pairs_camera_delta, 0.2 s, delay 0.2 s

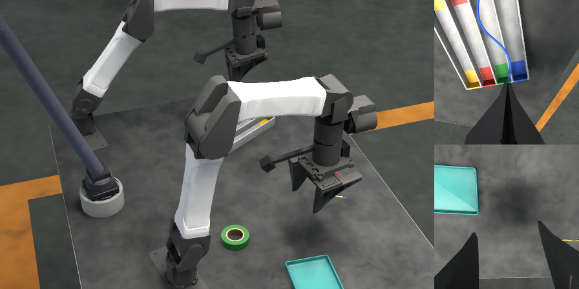R 184 111 1514, 2 78 62, -47 -54 70, 75. L 42 -163 1904, 10 76 64, -35 -57 74, 2. Camera 1152, -2 -79 -61

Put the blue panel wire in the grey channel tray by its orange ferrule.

R: position x=+0 y=+0 z=+0 rotation rx=+0.0 ry=+0.0 rz=+0.1 | L: position x=-2 y=-3 z=+6 rotation rx=+0.1 ry=+2.4 rz=+2.3 grip=-2
